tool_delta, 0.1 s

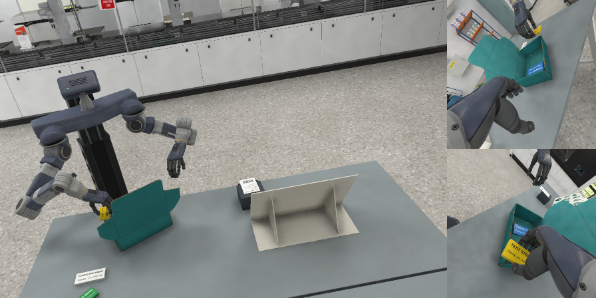R -681 1002 1312, -1 100 0, 95 1 31, 40, tips 15 19 124, 21 74 126, 4 74 125, -13 74 121, -28 71 109. L -357 967 1516, 7 99 -14, 51 9 86, 71, tips 15 -3 124, 21 -90 125, 4 -90 125, -13 -90 122, -27 -92 108. Base. Camera 1932, -7 50 86, 99 14 0

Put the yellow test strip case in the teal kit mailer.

R492551500499500491485t500521495i500488498m500494499r500497499l500500500 L500500500500500500499t500500500i500500500m500499500r500501500l500500500 B500500500
